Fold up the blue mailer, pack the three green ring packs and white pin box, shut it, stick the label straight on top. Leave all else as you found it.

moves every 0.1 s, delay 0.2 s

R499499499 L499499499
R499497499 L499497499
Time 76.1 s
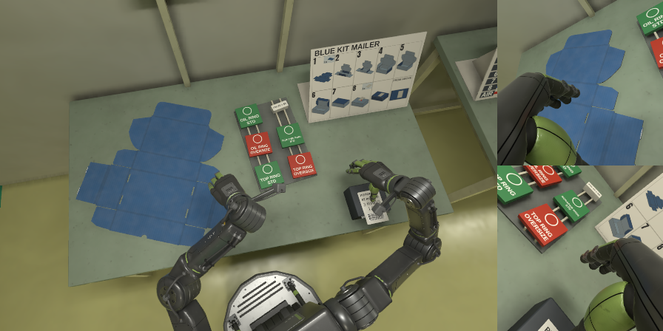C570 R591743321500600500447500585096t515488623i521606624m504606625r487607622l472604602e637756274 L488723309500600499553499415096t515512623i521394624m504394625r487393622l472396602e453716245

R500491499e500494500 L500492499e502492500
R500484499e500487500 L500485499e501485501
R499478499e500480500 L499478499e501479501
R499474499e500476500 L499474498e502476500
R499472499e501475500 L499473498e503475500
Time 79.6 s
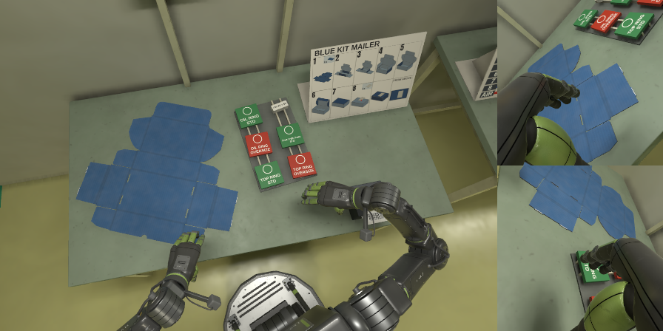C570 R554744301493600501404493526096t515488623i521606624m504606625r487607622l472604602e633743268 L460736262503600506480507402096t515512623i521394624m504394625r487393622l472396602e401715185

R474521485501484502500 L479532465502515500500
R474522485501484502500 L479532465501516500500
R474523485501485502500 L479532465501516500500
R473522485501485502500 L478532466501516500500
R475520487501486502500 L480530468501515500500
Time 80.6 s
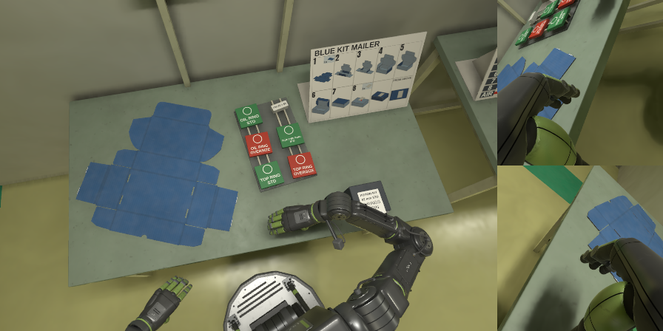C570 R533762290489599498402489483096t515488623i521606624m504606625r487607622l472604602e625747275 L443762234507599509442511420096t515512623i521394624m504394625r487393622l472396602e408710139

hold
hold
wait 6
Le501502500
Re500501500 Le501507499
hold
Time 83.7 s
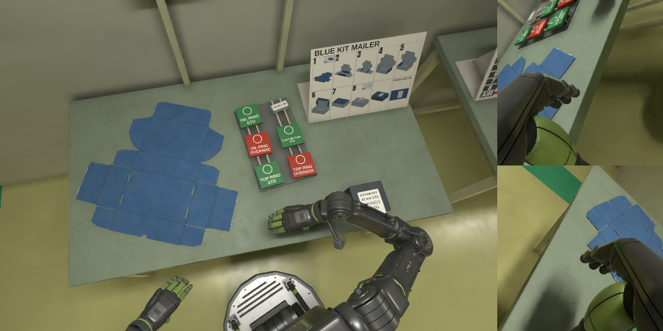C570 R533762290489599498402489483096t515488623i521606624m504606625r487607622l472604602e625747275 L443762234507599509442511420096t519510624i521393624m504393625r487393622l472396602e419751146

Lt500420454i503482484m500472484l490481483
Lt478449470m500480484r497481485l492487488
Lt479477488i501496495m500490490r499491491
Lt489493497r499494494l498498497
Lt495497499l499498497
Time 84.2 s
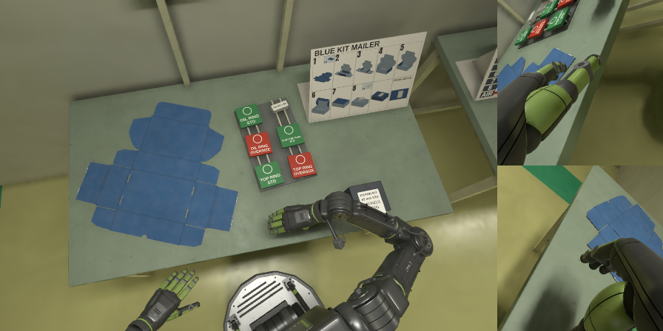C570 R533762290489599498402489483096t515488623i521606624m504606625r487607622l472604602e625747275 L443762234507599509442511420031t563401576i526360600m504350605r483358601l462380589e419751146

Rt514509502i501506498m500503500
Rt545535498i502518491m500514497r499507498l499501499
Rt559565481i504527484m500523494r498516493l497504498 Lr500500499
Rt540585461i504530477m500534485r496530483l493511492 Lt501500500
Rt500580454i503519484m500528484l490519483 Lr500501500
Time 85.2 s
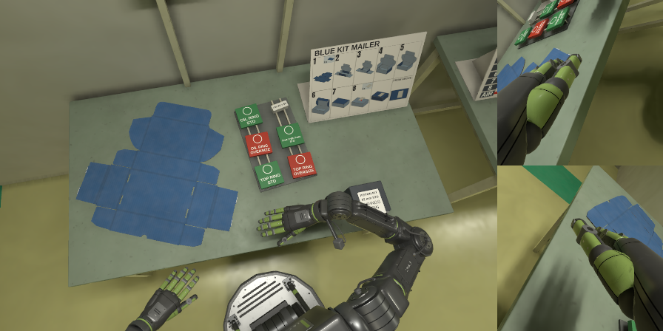C570 R533762290489599498402489483029t559602575i526641600m505652603r483644599l461621588e625747275 L443762234507599509442511420029t555396575i527357597m504347602r482356597l461380589e419751146

Rr500500499 B503513492
Rt501499500r500500499 B505524486
Rt501499500i500502497r500499500 B507534480
Rt499500500i500501498r500499500 B509543475
Rt499501500i501500500r500504495 L497500499 B510550470
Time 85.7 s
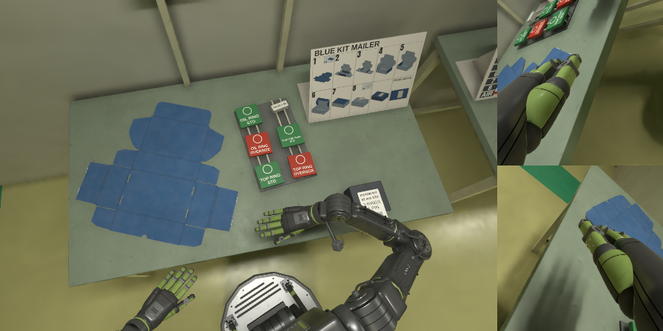C570 R530762287489599498402488486029t556604574i526644597m505653602r483642602l461620589e619747268 L438762234506599509439511421029t555396575i527357597m504347602r482355597l461380589e409751147

Ri500499501 B512556467
B513561464
B514563463
Rt501500500 B514564462
B514563463
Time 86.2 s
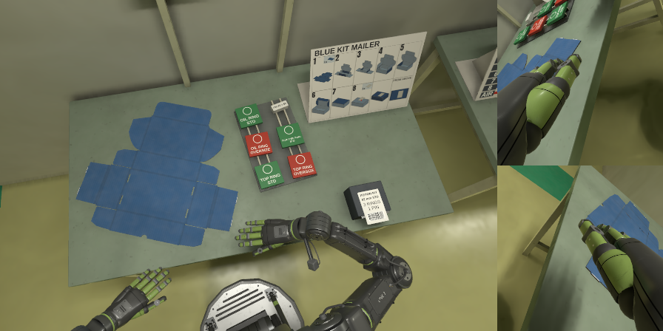C570 R512762277489599500401489498029t556604574i527643597m505653602r483642601l461620589e598747246 L415762235508599508430511429029t555396575i527357597m504347602r482355597l461380588e374750153

Rt499500500 B513561464
Rt497501500 B512557466
B511551469
Rt499501500 B509544474
Rt501500500 B507535479
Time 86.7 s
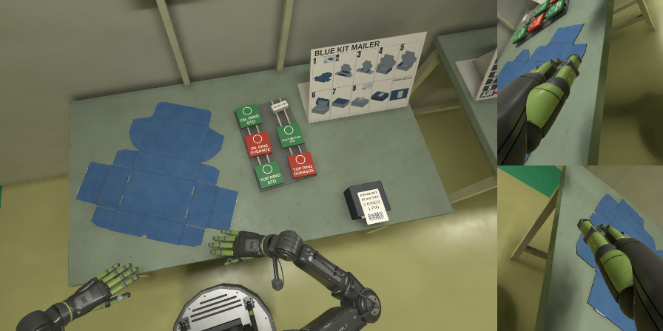C570 R490762269489599502401489512029t555604574i527643597m505653602r483642601l461620589e573747227 L389762241509599507421511440029t555396575i527357597m504347602r482355597l461379588e338750165

B505526484
Rt501500500 B503516491
Rt502499500
Rt499500500
hold
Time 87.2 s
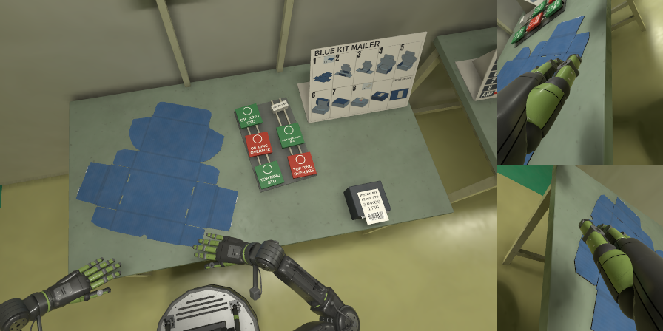C570 R481762267489599502402489517029t556604574i527643597m505653602r483642601l461620589e563747221 L378762244510599506418511444029t555396575i527357597m504347602r482355597l461379588e326750170

Rt499500500
hold
Rr500499500 Ll499498497
Rr499503496
hold
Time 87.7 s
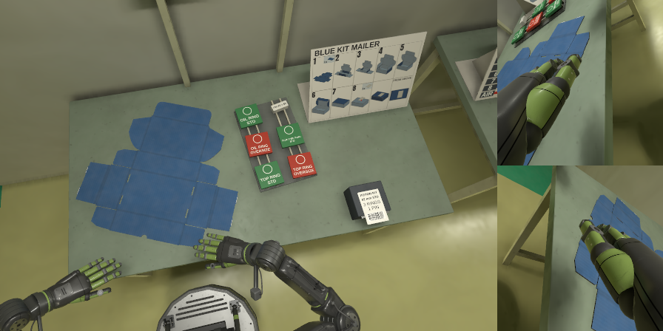C570 R481762266489599502402489517029t555604574i527643597m505653602r483642601l461620588e563747221 L378762244509599506418511444029t555396575i527357597m504347602r482355597l461379588e326751170

hold
R498506511500502501500 L495506520501499499500
R495513522500503501500r500503496 L489512540
R494516528501504502500 L486515549501499499500
R495516528501504502500 L487515550501499498500
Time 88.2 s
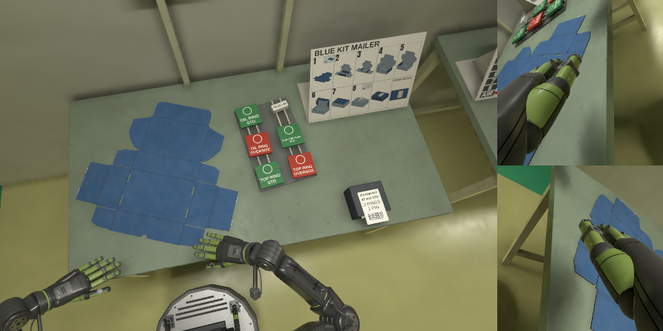C570 R481764269488599502403488519029t555604574i527643597m505653602r482642601l461621588e561749223 L377764250510599507418512444029t555396575i527357597m504347602r482355597l460379588e326752176

R495515526501504502500 L488514548502499498500
R495515526501504502500 L487514547502498499500
R495515526501504502500 L487514547502498499500
R494515526501504502500 L487514548502499498500
R494515525501504502500l499502497 L487514548502499498500
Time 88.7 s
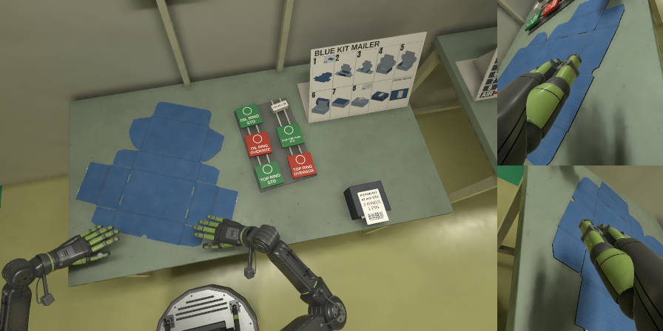C570 R478773285485599504405484526029t555604574i527643597m505653602r483642601l461621588e554756228 L370773276513599508420515442029t555396575i527357597m504347602r482355597l460379588e332756195

R495515525501504502500 L487514548502498499500
R495515526501504501500 L488514547503498499500
R495514525501504501500 L488513547
R495514525502504502500 L487514547502499499500
R496514523501504502500 L488513544502498499500
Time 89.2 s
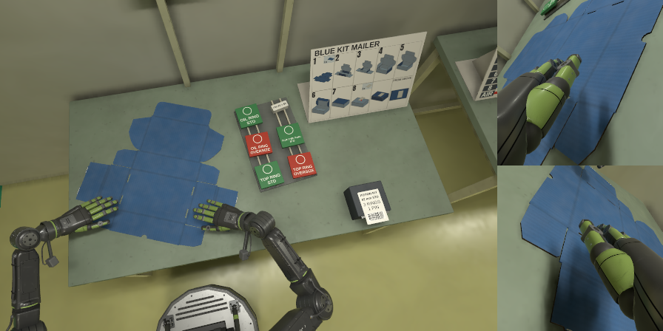C570 R474781299482598506407481533029t555604574i527643597m505653602r483642601l460621588e546760233 L363781302516598511422519441029t555396575i527357597m504347602r482355597l460379588e341753216

R499513514501503500500 L492513526
R501512503500501498500 L495512507500499502500
R503512497 L496512498499500503500
R504512496500500498500 L497512496499500503500
R504513497499500497500 L497512497
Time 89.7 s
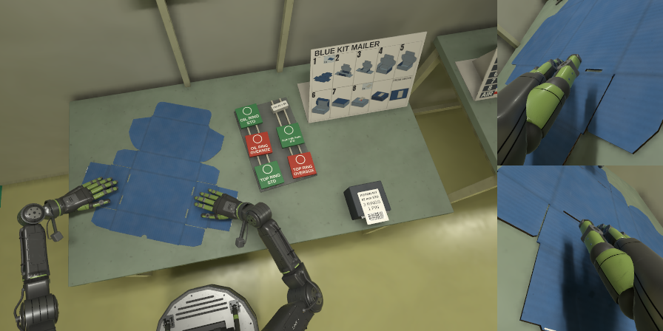C570 R473789308482598507409481537029t555604574i527643597m505653602r483642601l460621588e542762235 L358789317516598511422519440029t555396575i527357597m504347602r482355597l460379588e348747228

R504513498499500497500m500499501 L498512496499500502500
R506511493498498497500m499499502r500497503 L503508485499498501500
R509509486498496497500m499499502r499500499 L509504470499496501500m501501502
R512508481497494497500m500497504r500496503 L512503460499494501500m502501502r500499499
R513507479497493496500i501497504m501496506r501499500 L515502455499494501500m502503504r500499499
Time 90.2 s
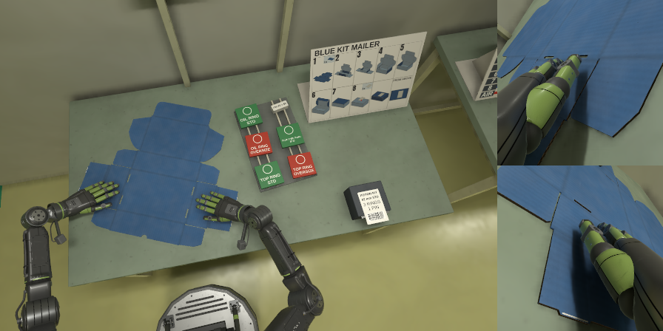C570 R475793307483598508409481536032t555604574i526645594m504657597r482646596l460621588e543763233 L358794314513599510423517439031t555396575i526356596m503345599r482354597l460379588e347750225

R513506479497492496500m501494508r502496503 L515502453499495500500m502504505
R513507479497492496500i501496505m502492509r503498501e508497492 L515502454498495500500i501502502m502505506
R513507479497492496500i502496504m502492509r503496503 L515502455498494501500
R513507479497492496500i501496504m502492509r503498500 L515503454498494501500i501502502m502505506
R513507479497492496500i501495505m502492509r503497502 L515503454498495500500i501502503m502506507
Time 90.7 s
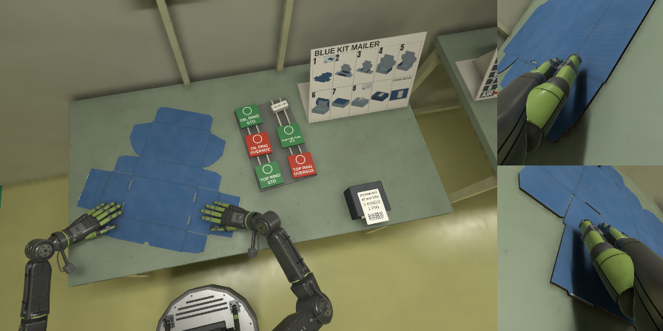C570 R481793297482598506405481525032t555604574i526645595m503657597r481646596l460621588e550761226 L365794290511599513431517429031t555396575i526356596m504344599r482353595l460379588e338763193

R513507480497492495500r502499499 L515503454498495500500e496502456
R513507480497492495500m503491510r501501497 L515503454497494501500i501502503m502507508
R514507479498492495500r501502496 L515503455497494501500m502507508
R514507479498491495500 L515504455497495501500i501502502m502508509
R513506480498491495500i500495506m504490512r499501500 L515504454497495501500i501501502
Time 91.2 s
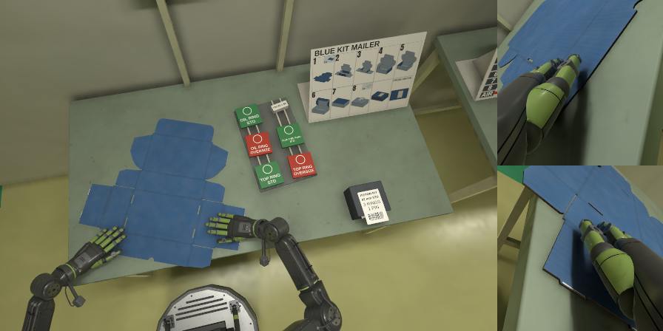C570 R487793288481598503403481513032t555604574i527645594m503657597r483647593l460621588e556758220 L373794266510598514440517422031t555396575i527356596m505344599r482353595l460379587e336763168

R513506480498492495500m504489512r498501501 L515504454497495501500i500502502m501509509l500498497e508494455
R513507480498492495500i500495507m504488513r499500502 L515504455497494501500e514494455
R510507485499493496500i500494507m504487514r500497505 L511504466i500501502m501509510e511494468
R506506492i500493509r500496505 L504504483i500502502m501509510e504497487
Ri501494507m504487514 L500504496496500501500e499500500
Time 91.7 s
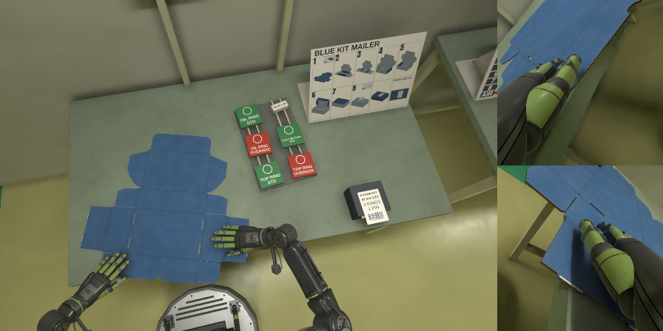C570 R493793278481598500402481501033t555604574i527646594m503657597r482648593l460621588e560754215 L381794243510598515450518416030t555396575i527356597m504345600r482353595l461379587e341759145

Rm504486514r500498503 Lm501510511
Ri501493508m504486515r500498503 L499504499497500502500
R502508498i501493508m504485515r500498503 Li499502502m500511511
Ri501494506m504485515r500499501 Lm500510511
Ri501495505m504485515r500498502 Lm500511511
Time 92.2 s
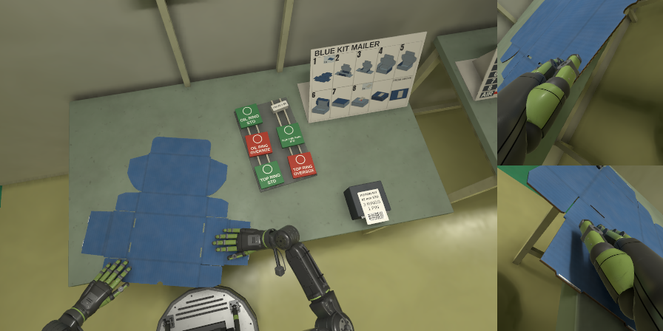C570 R493792277480598500402480499030t555604574i527643597m504655600r482646597l460621587e561754215 L382794241509598516450518415030t555396575i527357597m505345600r482353595l461379588e341759144

L497499506497503501500
Rm504484515 L494489516499507500500i499502502
Ri500495504m504485514l500502497 L490488527500511500500i500499500m500510509
Ri500495503 L486494536500514500500i500498499m499507506
Ri500496502m504485514 L484497540500516500500i500499499m499497497e484499548
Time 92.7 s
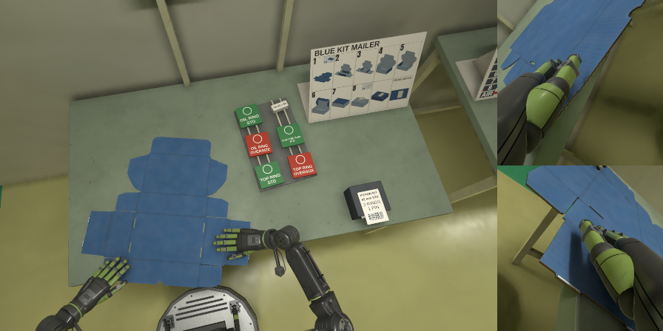C570 R493792277479598500402479499029t555604574i527642598m504654601r483645598l460621587e561754215 L380791245511598516444519419025t555396575i526359599m506354609r482353595l461379587e338758148

Ri500497502m504484515 L485498540500516499500i500500499m499492493e493503549
Ri500497502r499499501 L485498540500516499500m499491492e499505549
R503509498498499493500i500498501 L485498540501516499500i500501500m500494494
Rm503483516 L486499540501517499500i500501500
Ri500499500 L486499540501516499500i501497496
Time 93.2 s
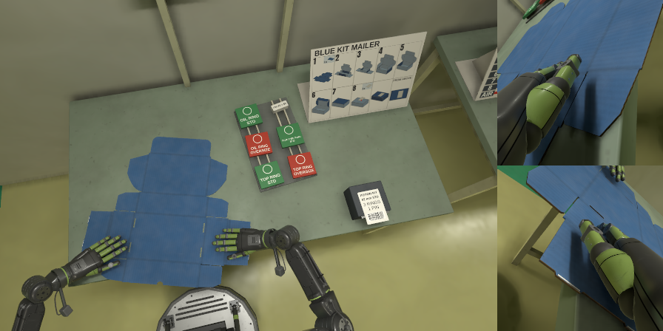C570 R493792277479598500402479499030t555604574i527643596m505655600r483645597l461621588e561754215 L371790268517598512421520442028t555396575i526360601m504348603r482353595l461379587e331758179

Ri500497504m503482517 L488501529500512500500i501495494
Ri500501500m503481517 L492506512499505502500
R503508497i499497504r499498502 L495510501499501504500
Ri499499502m502480518 L496511498499499504500
Ri499498503 L496511498499499503500i500501500
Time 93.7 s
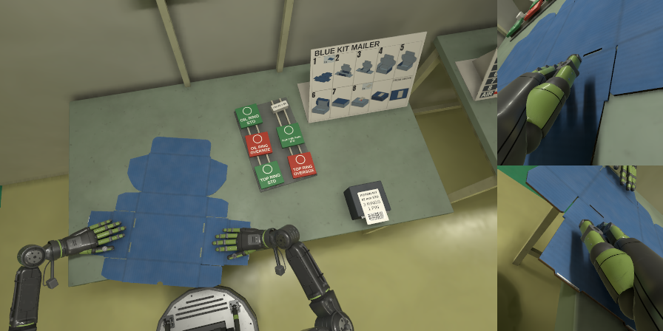C570 R493793278479598500402479499030t555604574i527643596m505655600r483645597l461621588e561754215 L366792280517598508412519457028t555396575i527359600m504347602r482353595l461378587e334758196

Rm502480518 L496513497499500504500i500498497
R504509497i500497504r499498503 L498513490498498504500
R507509496m503479519 L502511479497495503500r500501501l499497497
R509509495i500496505r500497503 L506509471497494503500i501504504
R510509494499499493500m502478519 L508508468497495504500i503504504
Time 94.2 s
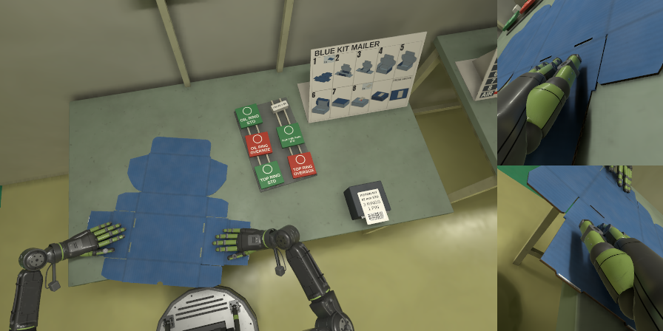C570 R494793277479598500402479499030t555604574i526644597m505655600r481646597l461621587e561753215 L365795276516598509413518453034t555396575i524354593m503341595r481352593l460378586e333758190

R510510494r500498502 L508509467497495504500i503505504m502506507r501503503l500501500
R510510495m502478519r501498502 L508509467496495503500i504505505m502507508r502503504
R510511495 L508508468496495503500i505505504m503507509r502505506l500501501
R510511495499499492500i502497504m501477520 L508508468496495504500i504504502m503508510
R510511494m501477520r501498503 L508508468496496504500i503505504m503509511r501506507
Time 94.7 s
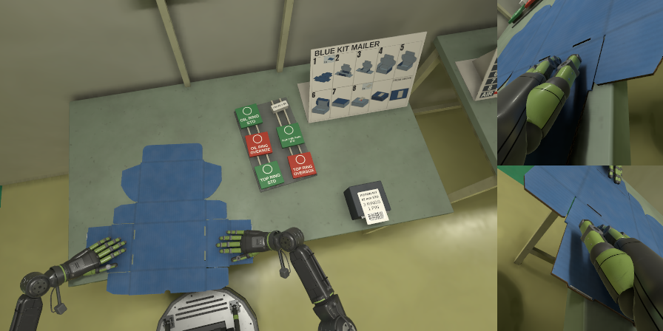C570 R497793276479598500402479499030t555604574i526643597m505655600r482645597l461621587e563752212 L370795261515598510420518443034t555396575i526354592m503341595r482351593l460377585e330756172

R510511494i502496504r501497503 L507508468496496504500i502505505m503510512r501507508
R509511496i502493507m501476521r501497503 L505508475496497503500i502506507m503511513r501508508
Ri502494506m501475521r501497503 L502508486i501506507m503512514r501508509
R505511498i502497503m500475521r501497504 Li500506507m502513515r501507508
Ri502496503m500475521 L499509497495501504500i500506507m502514515r501509510
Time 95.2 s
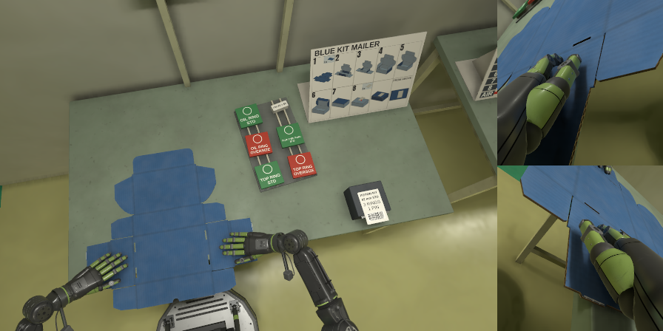C570 R500793274479598501402479499030t555604574i526644597m506655600r482645597l461622587e564751211 L373795249514598512425519437033t555396575i529355593m504342596r482353594l460377585e328751159

Rl499503497 Li499506508m502515516r501507508
Ri502496504m500474522r500497503 Lm502516516r501508508
R503507499499499493500i502497503 L499506497495501503500i499506508m502516516r501508509
R503501499499499495500m499473522l500499500 L499499498496500503500i499506508m502516516r501508509
R502495500499500497500i501497504 L499494499498500502500i498506507m502515516
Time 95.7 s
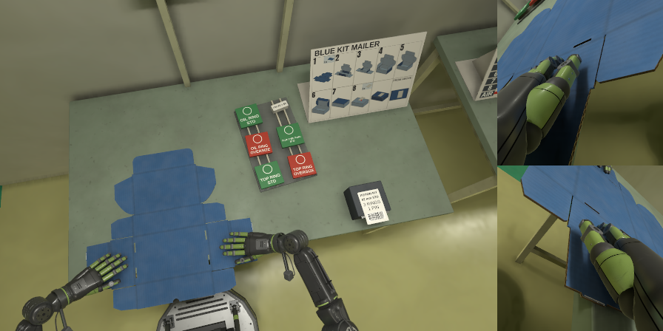C570 R500792274479598501402479498029t555604574i527643597m505654601r482644598l460624584e564751210 L373794249515598513425520437031t555396575i528357596m504345599r482355597l460377585e328751159

R501491501499500498500r500500501l500499501 L499490500499500501500i498504505m502515514
R496492493499500499500i499502498m500478516r500502498 L492491511500501500500i499500501m501512511r501504503
R490496481500500499500i499503497m500482512 L481496529500504499500i500496496m500507506r500496496
R485499472500499500500i499503497m501489507r500501498 L473500540501505498500r499493493
R483501469499499500500m503494504 L471500543502505498500i500499499m498500500
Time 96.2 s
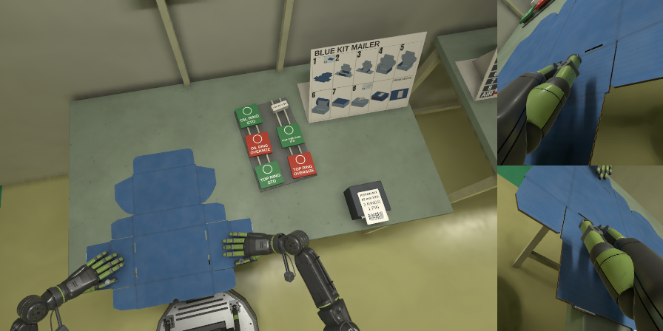C570 R498788272476597501403476499020t555604574i528641599m503636617r482644599l460623585e565750210 L371790253516598514424521438022t555396575i526360602m507358613r484363605l460377585e327750160

R483501469498499500500m503498501r500501499 L471501542502505497500i500496495m498498498r499497497
R484500469499499500500m503501500 L471501542502505497500m498495495
R483499469499498501500m503503498 L472500542502505497500m499490491
R483498470499498501500m502505496 L472500542502505497500i500501500m499491491
R486502475500499501500m501510493 L475505540503503496500m500494494
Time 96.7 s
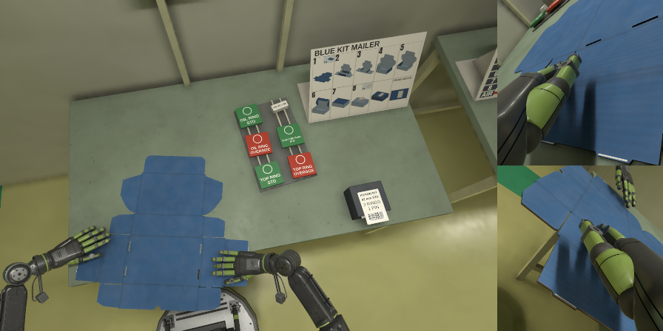C570 R490788256474597500403474498020t555604574i527643597m504635619r482645597l460623585e566749199 L356791276523596515419528448024t555396575i526359600m505355610r482355598l460377585e330756183

R490510481500500501500m499512490 L480513536504501495500
R493516487502500502500m499509491 L486516529504501495500i501495494
R497516495507499502500m499506494 L494510516502500497500m500500499
R499514501512499502500m499506494
R500514503515500502500m499504496 L499500499
